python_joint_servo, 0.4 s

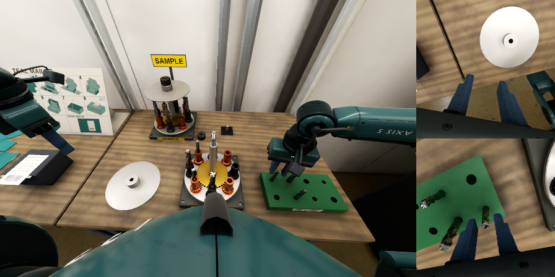R joints 102 57 -109 128 -91 79 -99, 351 -211 96, 0 0 -100, 20 98 0, 25. L joints 142 86 -122 124 -76 105 9, 320 371 230, 0 0 -100, -50 -87 0, 36. Torso joints 408. Base. Camera 110 3 487, 69 3 -72, 4 -100 0
right.servo_j([1.774, 0.998, -1.910, 2.236, -1.588, 1.375, -1.724])
right.gripper.move(0.025)
left.servo_j([2.483, 1.504, -2.128, 2.163, -1.322, 1.826, 0.154])
left.gripper.move(0.036)
torso.move(0.408)
base.move(0.000, 0.000, 0.000)

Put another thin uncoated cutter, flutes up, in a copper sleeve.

right.servo_j([1.734, 0.987, -1.946, 2.224, -1.647, 1.329, -1.716])
